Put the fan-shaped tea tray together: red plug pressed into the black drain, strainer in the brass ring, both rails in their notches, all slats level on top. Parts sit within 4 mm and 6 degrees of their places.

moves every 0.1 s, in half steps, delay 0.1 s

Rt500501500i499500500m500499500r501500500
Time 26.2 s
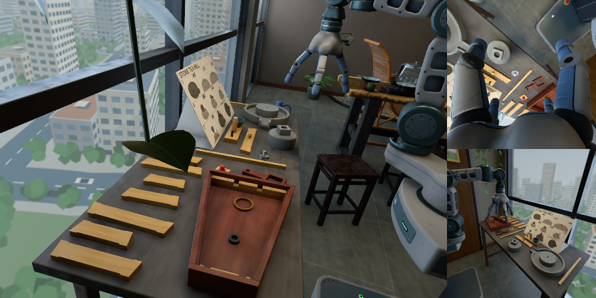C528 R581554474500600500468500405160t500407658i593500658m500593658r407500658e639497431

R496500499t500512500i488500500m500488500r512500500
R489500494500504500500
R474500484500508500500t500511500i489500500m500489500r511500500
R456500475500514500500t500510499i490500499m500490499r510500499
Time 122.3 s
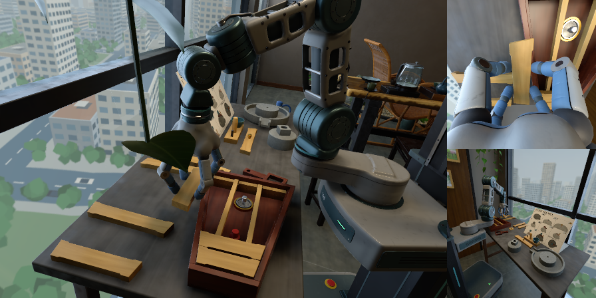C528 R493596376500600500567500426058t500462657i538500657m500538657r462500657e553498402

R567498461500392500500
R567500461500392500500
R567502461501392498500
R563504461501396498500
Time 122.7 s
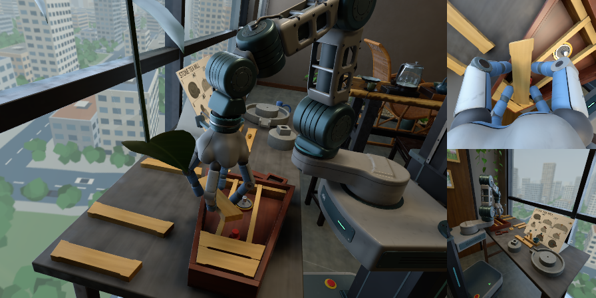C528 R508596368499600500600501497058t500462657i538500657m500538657r462500657e561497405

R552512468501416498500
R538520478498440499500
R521526489498466499500
R508524496
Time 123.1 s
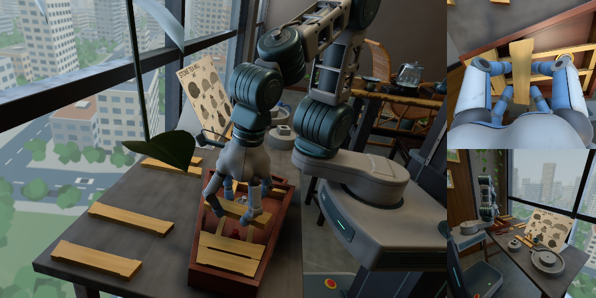C528 R517600363500600500590500543058t500462657i538500657m500538657r462500657e562497405

R501516498501498498500
R500508500
hold
hold
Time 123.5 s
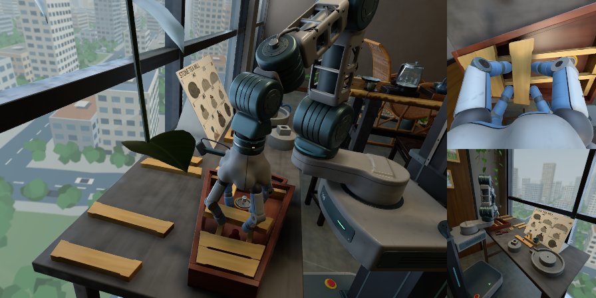C528 R517602363501600500590499544058t500462657i538500657m500538657r462500657e561497403

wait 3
R498504499
R499508497500502500500
R501514498
R502518501
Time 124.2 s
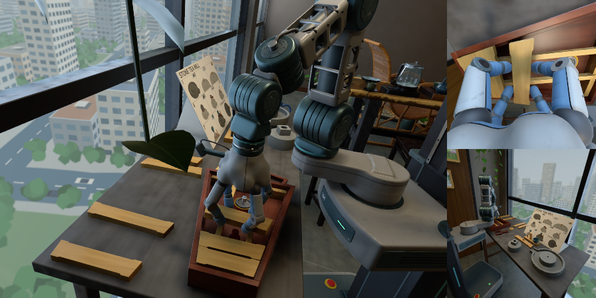C528 R516603362501600500590499543058t500462657i538500657m500538657r462500657e560497402

R500520500
R498518499
R500514500
R500510500t500505498i493500498m499491497r509500497
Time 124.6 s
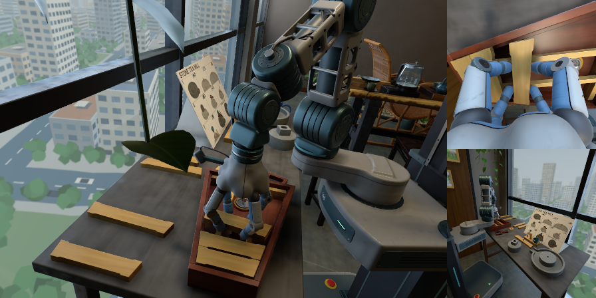C528 R517608362501600500590499543058t500462657i538500657m500538657r462500657e558498401

Rt500502499i498500499m500497499r503500499
Rt500499500i501500500m500501500r499500500
Rt500496500i503500500m500503500r497500500
Rr497500500
Rt500498500
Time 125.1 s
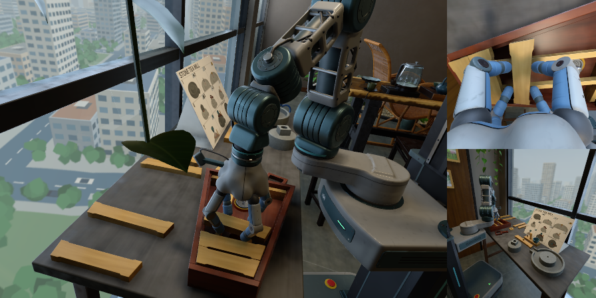C528 R517608362500600500590500543062t500459657i540500657m500541657r460500657e558498400

Rm500501500
hold
Rm500501500r499500500
Ri501500500
Rt500499500r499500500
R501500503497500501500t500499501i501500501
R501494503485500505500
R502490505471500511500
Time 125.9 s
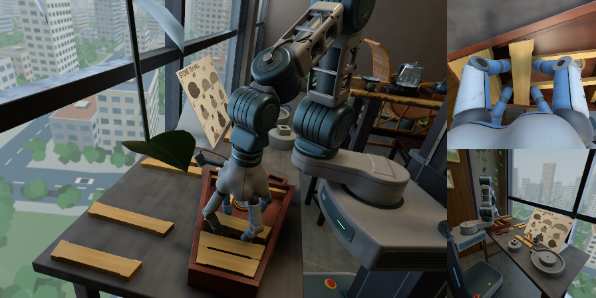C528 R517608363500600498590501543066t500457657i542500657m500542657r458500657e559497403

R502490507465500513500e535496568
R501492503465500513500e529500562
R499496491478496507500e510502531
R497498480490490503500
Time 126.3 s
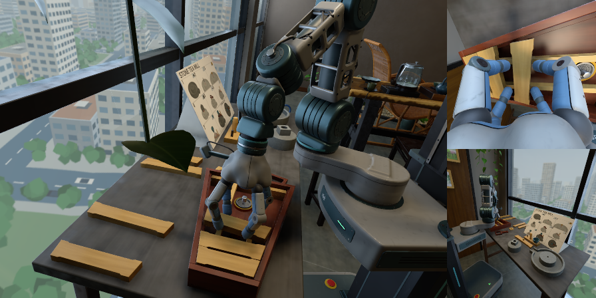C528 R517606363491597475589519541066t500457658i543500658m500542657r458500657e564497414

R495500473498486499500
R494500476500486500500m500501500
R495500483500490500500
R498500489500494500500
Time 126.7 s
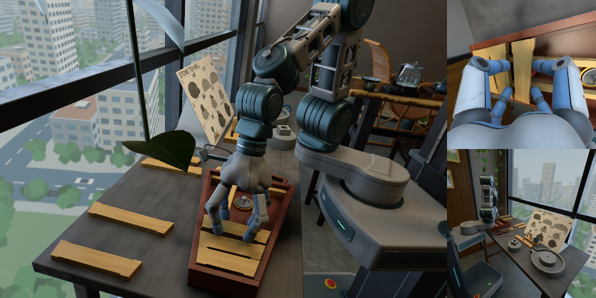C528 R516606358493596473585520549067t500457658i543500658m500543657r458500657e562498411

hold
Ri501500500
hold
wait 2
R500492500
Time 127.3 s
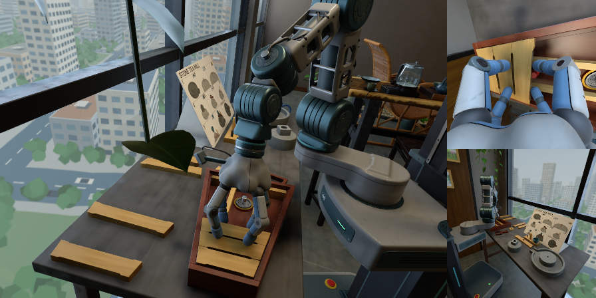C528 R516606357494596473584519550067t500457658i543500658m500543657r458500657e561498411

R500482500503500499500t500499500i502500500m500501501r498500501
R500468500510500497500m500501500r498500500
R497462503518504496500i501500500
R489474519524520492500
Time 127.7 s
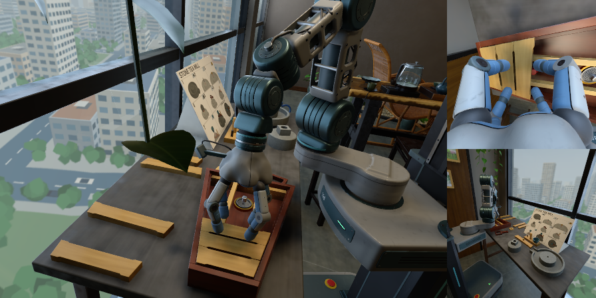C528 R515600357495598480585515551069t500456658i544500658m500544657r456500657e563497411

R479490541528542489500
R463498572524570487500
R454500596519594490500
R450500609511606493500
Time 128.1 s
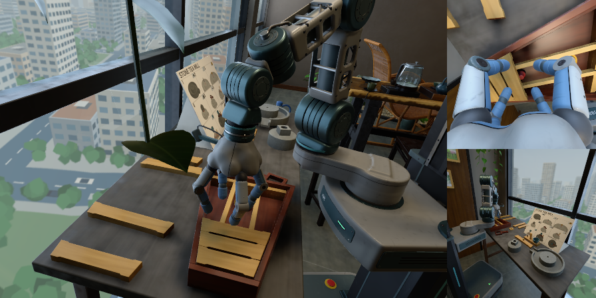C528 R508599372499600498600501507069t500456658i544500658m500544657r456500657e560498409

R449500611503608497500
R448502613501608498500
R448502613500608500500e481506534
R449500611502608501500e477508534
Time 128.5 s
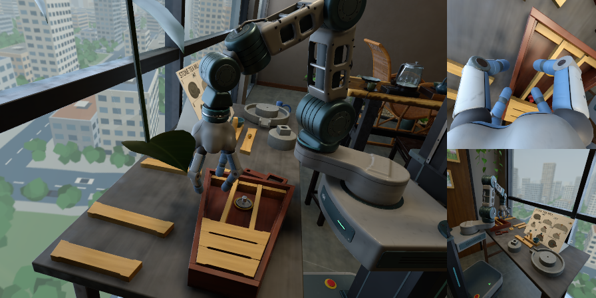C528 R497599395500600499574499433069t500456658i544500658m500544657r456500657e557498415

R450500614502610501500
R448500613502610501500
R447500611502608501500
R449500611500608500500
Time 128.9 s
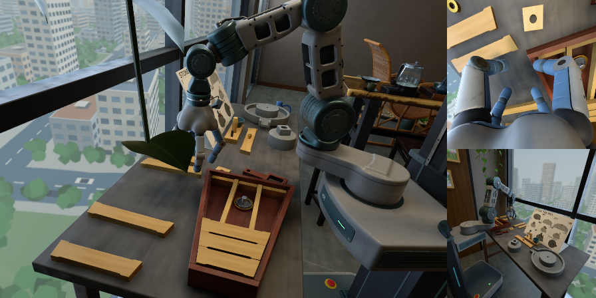C528 R486599419500600500502500400069t500456658i544500658m500544657r456500657e550501421

R449500611500608500500
R450502609502606501500
R452508602502600501500
R462522580502580501500
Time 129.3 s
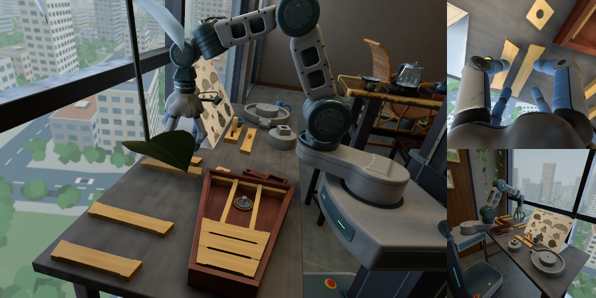C528 R474600445501600499426500433069t500456658i544500658m500544657r456500657e540506429

R476536555502554501500
R488540528501528503500
R495534509
R500524500
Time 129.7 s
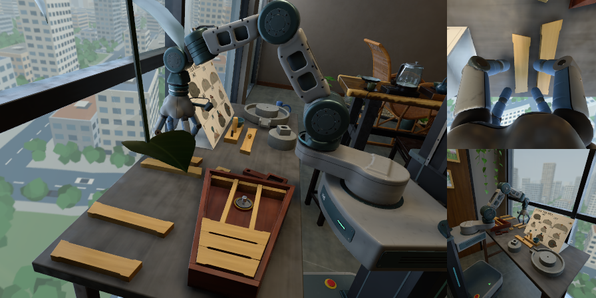C528 R472608450500600500415500448069t500456658i544500658m500544657r456500657e534510432

R501512498
hold
hold
hold
hold
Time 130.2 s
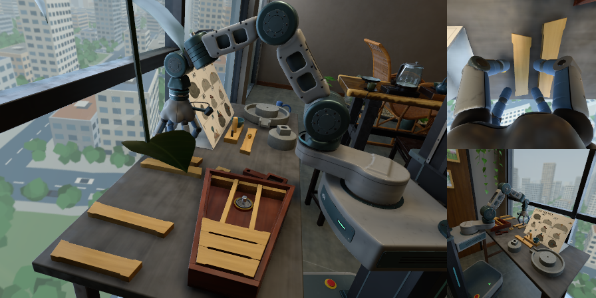C528 R472609450500600500415500447069t500456658i544500658m500544657r456500657e534511432

hold
R498512499
R498524499
R500534500
R500536500
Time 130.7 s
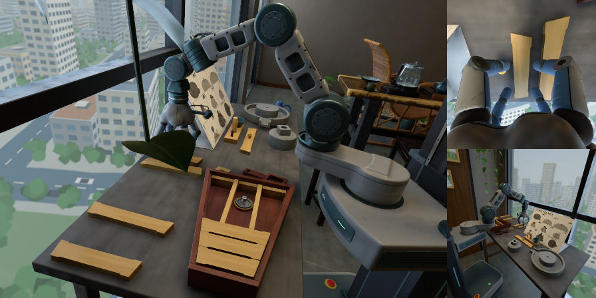C528 R472613450500600500415500447069t500456658i544500658m500544657r456500657e532512433

R500532500
R500522500
R500510500
hold
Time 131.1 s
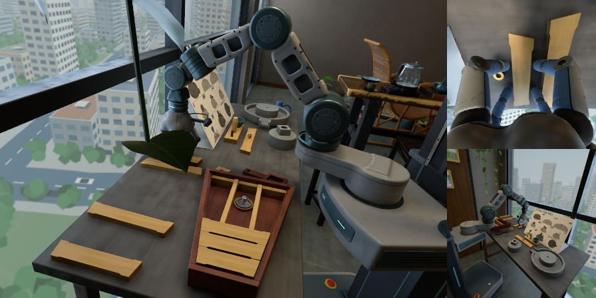C528 R472619450500600500415500447069t500456658i544500658m500544657r456500657e530514433

R500500500
Rt500505500i495500500m500496500r505500500
hold
Rt500505500i495500500m500496500
Rt500505500i495500500m500496500r504500500
Rt500501500i499500500m500496500r505500500
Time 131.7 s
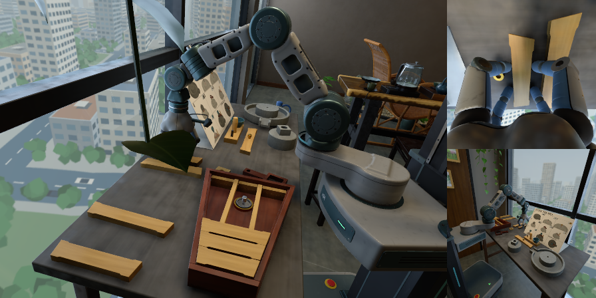C528 R472619450500600500415500447059t500462657i539500657m500540657r461500657e530514433

Rt500502499i497500499m500498499r502500499
Rt500505498i492500497m500494498r506500498
Rt500509497i487500496m500489497r510500497
Ri486500496m500488496r512500496
Rm500489497r511500497
hold
Ri488500497
hold
R500494500
R500488500
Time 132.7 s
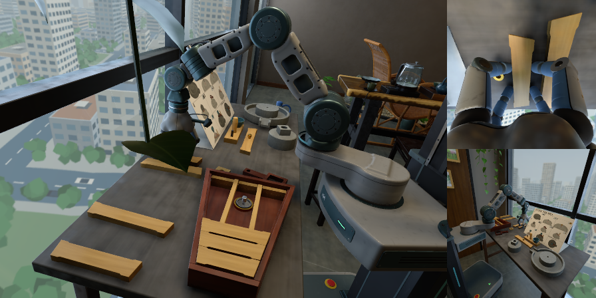C528 R472618450500600500415500447057t500462657i538500657m500538657r462500657e530514433

R501466498
R501436496
R511412481
R527408455500498500500
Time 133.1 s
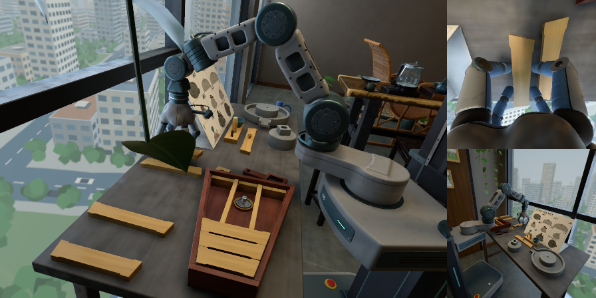C528 R473606449499600500415499447057t500462657i538500657m500538657r462500657e535509431

R544426425501496498500
R560458398501496498500
R570484385499496497500
R573496380499496497500e568474459
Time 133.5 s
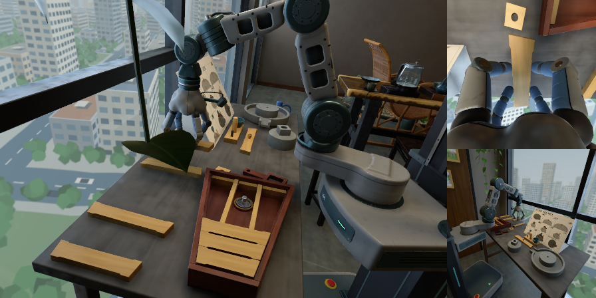C528 R484596429499600500417500445057t500462657i538500657m500538657r462500657e550500421

R574500378499496497500
R576500379498496499500
R575500376498494499500
R574500378499494497500
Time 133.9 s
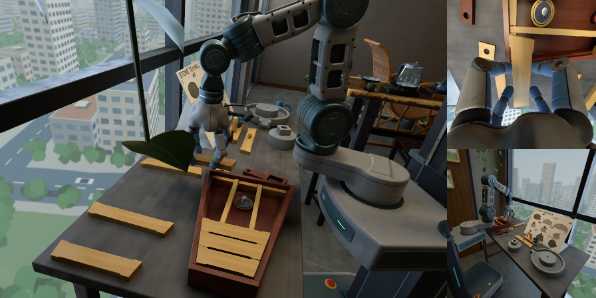C528 R500596404499600500418499442057t500462657i538500657m500538657r462500657e564497413

R572502379499494497500
R572502379
R564508394499496497500
R551518418
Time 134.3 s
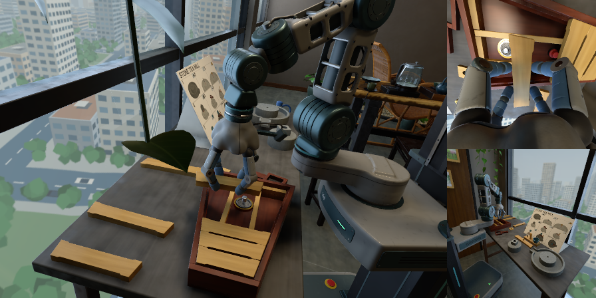C528 R515596379499600500420500440057t500462657i538500657m500538657r462500657e572496408

R532526448498498499500
R516526474e484498492
R505520491e481498499
R500512500e487500502
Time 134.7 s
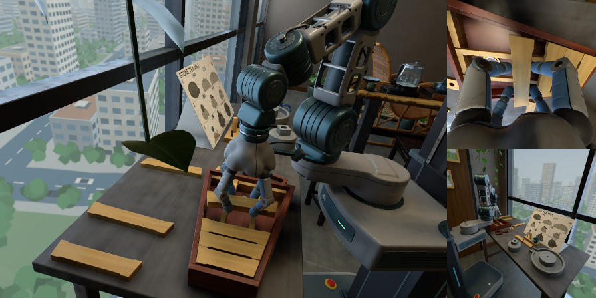C528 R519601372500600500421500439057t500462657i538500657m500538657r462500657e569496406

R500506500e492502504
Re494500504
R499500502
hold
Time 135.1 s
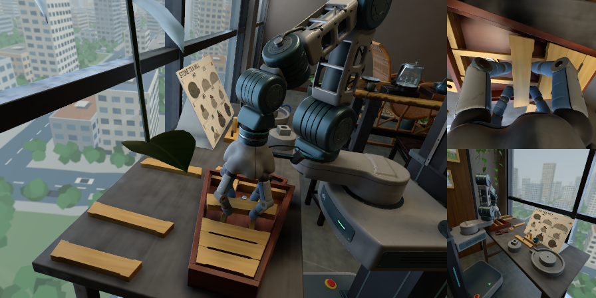C528 R519602372500600500421500439057t500462657i538500657m500538657r462500657e568496407

hold
hold
R502504501
R503508499e490502503
R503514499e487502502
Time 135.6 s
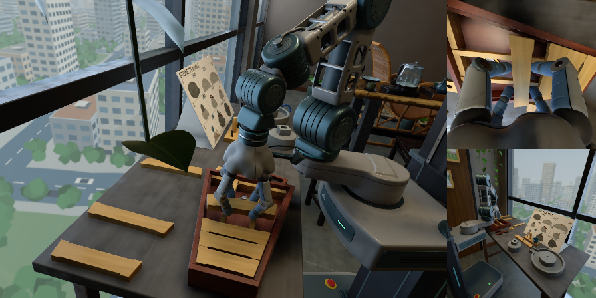C528 R520604372500600500421500439057t500462657i538500657m500538657r462500657e567496407

R500518500e485502499
R500518500e484502496
R500516500e484502496
R500514500i488499496r511499497e488502498
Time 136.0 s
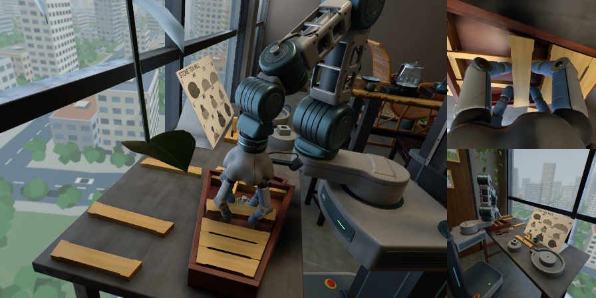C528 R520607372500600500421500439057t500462657i538500657m500538657r462500657e564496406

R500510500t500506499i491499497m501492498r508499498e490502498
Rt500502499i497500499m500497499r503500499e496502501
Rt500499500i501500500m500501500r499500500
R500502500t500497500i503500500m500503500r497500500
